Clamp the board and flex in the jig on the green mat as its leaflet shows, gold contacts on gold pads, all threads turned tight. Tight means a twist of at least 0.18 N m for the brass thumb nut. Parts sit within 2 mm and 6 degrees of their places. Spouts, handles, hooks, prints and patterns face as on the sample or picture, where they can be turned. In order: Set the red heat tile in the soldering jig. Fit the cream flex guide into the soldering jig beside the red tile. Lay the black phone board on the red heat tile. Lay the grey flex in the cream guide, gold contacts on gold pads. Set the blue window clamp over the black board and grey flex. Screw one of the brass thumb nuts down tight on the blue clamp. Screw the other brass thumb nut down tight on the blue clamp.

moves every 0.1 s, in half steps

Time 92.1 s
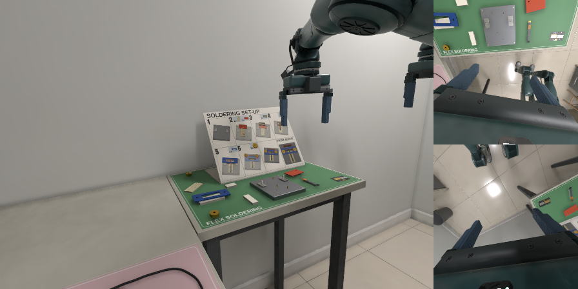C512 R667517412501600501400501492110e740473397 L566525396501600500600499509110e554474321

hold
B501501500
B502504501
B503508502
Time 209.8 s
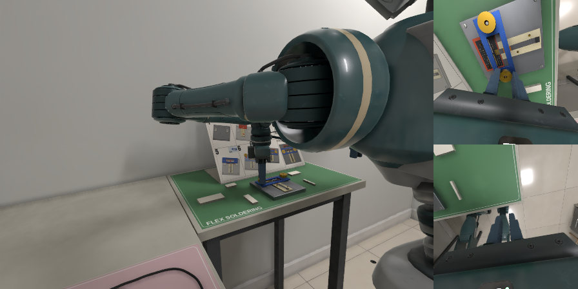C512 R621558419501600500592499539015e692479420 L541575416501600500476500403024e476505379

L496500500502616501500
L497500501502616501500
L497500501502618501500
L497500501503618499500e499492497
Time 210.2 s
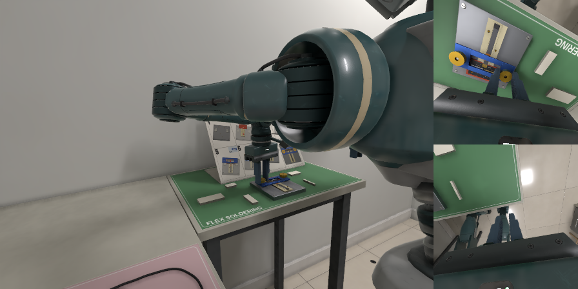C512 R621558419501600500592499539015e692479420 L541575416501600499410500456024e476504379

L497500501503618499500
L499500502503618499500
L499500502503618499500e502490501
L499500502503616499500
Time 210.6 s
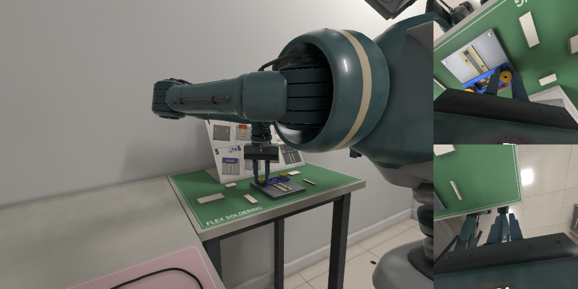C512 R621558419501600500592499539015e692479419 L540575416500600500409500542024e476502380

L499500502501610498500
L501500503501570498500
hold
L502500501501504498500
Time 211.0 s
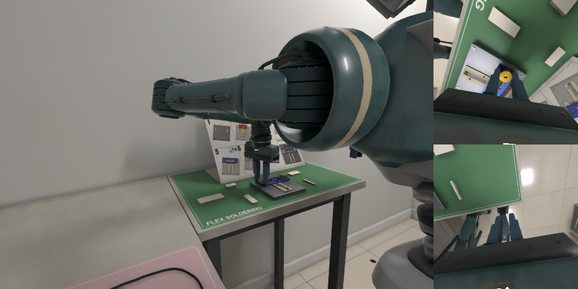C512 R621558419501600500592499539015e691479420 L540575416500600500434500575024e476502380

hold
L502500501501492498510
L502500501501452498508
L502500501501408498500e500500500
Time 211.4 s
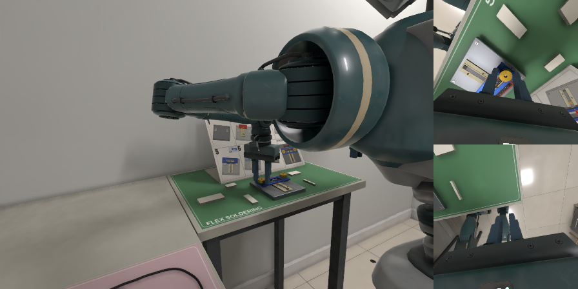C512 R621558419501600500592499539015e691479420 L540575416501600500418500557032e476502379

Re500502500 L498500499500388500500
L500500500500388500500
L500500500500386500500e500504500
L500498500501388498500
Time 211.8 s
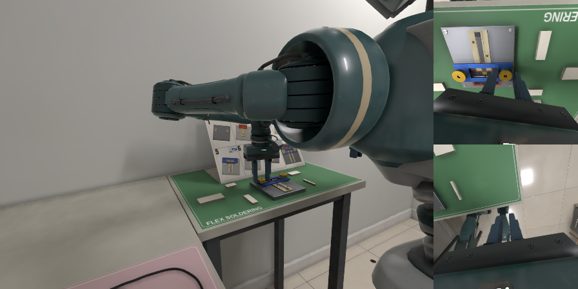C512 R621558419501600500592499539015e692479420 L540575416500600500403501476032e476503379

L500500500501388498500
L500502500500386500500
L500500500500384500500e499502502
L500500500500386500500
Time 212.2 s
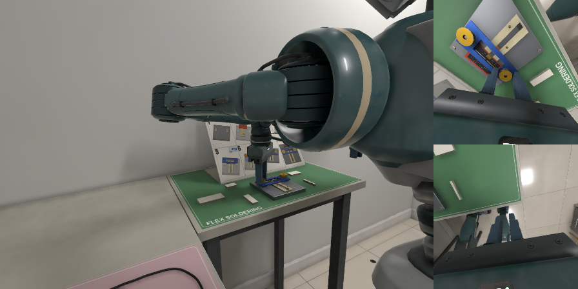C512 R621558419501600500592499539015e692479420 L540575416501600501455501411032e476504379

L500500500498386499500
L500500500498386499500e498504499
L500500500500386500500
L500500500500386500500
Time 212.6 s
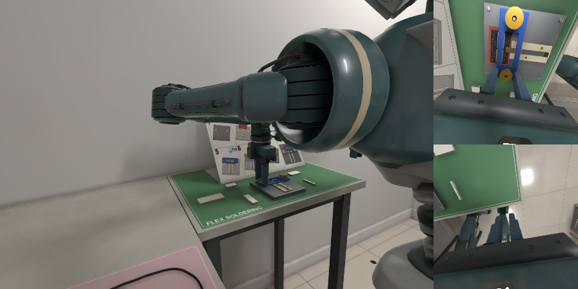C512 R621558419501600500592499539015e692479420 L540575416501600500539500408032e476505379

L500500500500388500500
L500500500500388500500e500502500
L500502500500388500500
L500500500500386500500
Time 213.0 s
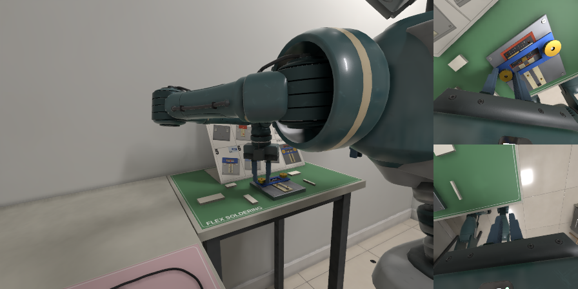C512 R621558419501600500592499539015e692479420 L540575416500600500595500468032e476507379

L500500500500386500500
L500500500501384498500e498504496
L500500500501386498500
L500500500500386500500
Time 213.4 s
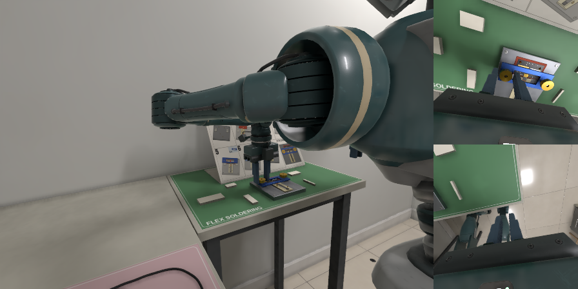C512 R621558419501600500592499539015e691479420 L540575416501600501586499552032e475508378

L500500500500386500500e500506500
L500500500500396500500
L500500500500436500500
L500500500500476500500
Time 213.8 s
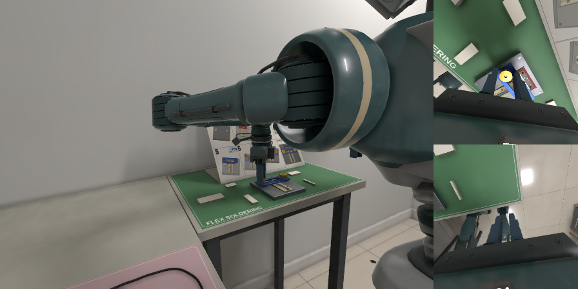C512 R621558419501600500592499539015e692479420 L540575416500600501541499591032e475510378

hold
hold
L501500498500550500467
L501500498500600500500e500492500
